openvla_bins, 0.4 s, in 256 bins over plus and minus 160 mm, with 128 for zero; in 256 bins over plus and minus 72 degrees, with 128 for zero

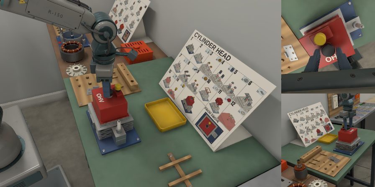R -115 -13 735, -4 75 66, 5 66 -75, 36. Base. Camera 1454, 5 -75 -66

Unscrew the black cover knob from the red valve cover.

128 128 129 127 153 149 83 128 128 128
